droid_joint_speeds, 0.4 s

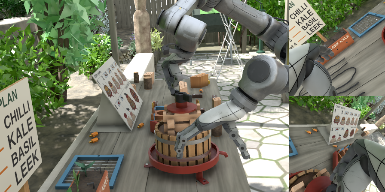R joints 125 21 -110 68 -70 99 -47, 604 27 266, 0 0 -100, 27 -96 0, 0, tips 22 47 87, 21 40 129, 7 47 80, -11 43 72. L joints 83 99 -87 127 74 -43 42, 587 389 203, 3 -1 -100, -96 27 -3, 104, tips 7 27 126, 25 -129 125, 7 -129 125, -12 -129 121. Torso joints 660. Base. Camera 833 1143 602, -11 -95 -29, -99 14 -7

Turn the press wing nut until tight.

[0.02, 0.04, 0.01, 0.10, 0.00, -0.01, 0.05, 1.00, 0.000, 0.000, 0.000, -0.001, 0.004, 0.002, 0.000, 0.000, 0.000, 0.000, 0.000, 0.000, 0.00, 0.01, 0.00, 0.02, -0.01, -0.01, 0.01, 0.00, 0.000, 0.000, 0.000, 0.000, 0.000, 0.000, 0.000, 0.000, 0.000, 0.000, 0.000, 0.000, 0.000, 0.000, 0.000, 0.000]
